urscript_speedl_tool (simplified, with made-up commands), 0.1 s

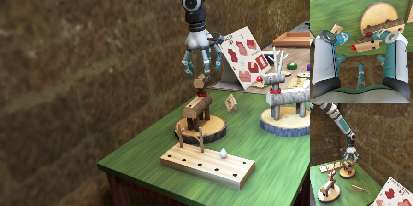R 143 307 1083, 6 99 8, -97 4 22, 94, tips 0 -55 147, 53 -17 146, 32 44 146, -33 44 146, -53 -17 146. Base. Camera 544, -5 36 93, 99 13 0

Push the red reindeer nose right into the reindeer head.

speedl(in_tool([-0.012, -0.001, 0.002, 0.00, 0.00, 0.00]), a=5)
rq_move(103)
set_thumb([0.000, 0.000, 0.000])
set_index([0.000, 0.000, 0.000])
set_middle([0.000, 0.000, 0.000])
set_ring([0.000, 0.000, 0.000])
set_little([0.000, 0.000, 0.000])
set_base([0.000, 0.000, 0.00])
